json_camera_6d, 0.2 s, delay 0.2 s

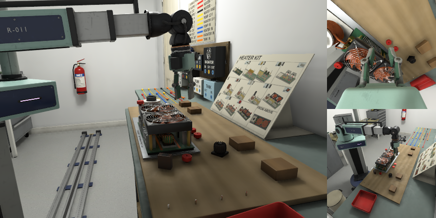R 71 -50 751, 10 96 26, 84 6 -54, 37. Base. Camera 276, -3 -97 -24
{"arm": {"position": [0.071, -0.050, 0.751], "rotation": [0.534, -0.271, 0.801, 0.839, 0.056, -0.541], "gripper": 0.037}, "base": [0.000, 0.000, 0.000]}

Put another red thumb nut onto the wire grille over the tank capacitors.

{"arm": {"position": [0.121, -0.004, 0.744], "rotation": [-0.373, -0.203, 0.905, 0.926, -0.144, 0.349], "gripper": 0.037}, "base": [0.000, 0.000, 0.000]}
